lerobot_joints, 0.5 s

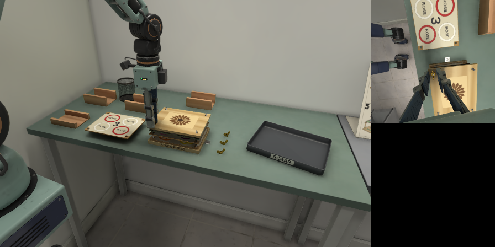R joints -4 25 -15 113 10 43 59, 467 -65 90, 0 0 -100, 97 26 0, 23. Torso joints 302. Base. Camera -114 -443 478, 79 35 -51, 41 -91 1
{"j1.pos": -4.5, "j2.pos": 25.4, "j3.pos": -15.5, "j4.pos": 113.0, "j5.pos": 9.6, "j6.pos": 42.7, "j7.pos": 58.5, "grip.pos": 16, "t1.pos": 302.0, "forward.pos": 0.0, "left.pos": 0.0, "turn_left.pos": 0.0}

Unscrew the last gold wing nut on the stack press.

{"j1.pos": -4.5, "j2.pos": 25.4, "j3.pos": -15.5, "j4.pos": 113.1, "j5.pos": 9.6, "j6.pos": 42.7, "j7.pos": 58.5, "grip.pos": 0, "t1.pos": 301.9, "forward.pos": -0.1, "left.pos": 0.0, "turn_left.pos": 0.0}
